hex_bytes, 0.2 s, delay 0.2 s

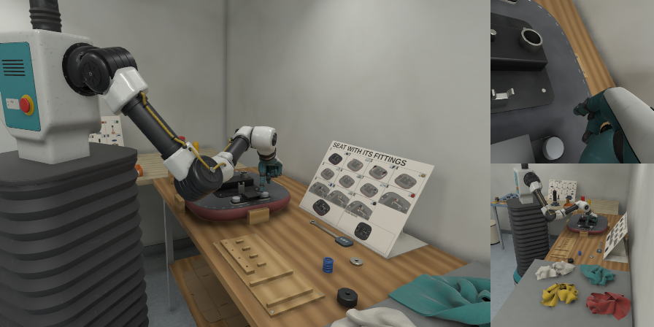R 84 376 1105, 0 100 0, 31 0 95, 69, tips 14 -12 123, 16 101 125, 5 43 77, -10 40 63, -21 39 58. Base. Camera 473, 0 26 97, 100 -2 0

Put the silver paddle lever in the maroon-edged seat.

7BF7EC80780180083971780C8DB8077F473B81A80D8007F5800800800800800800800800800
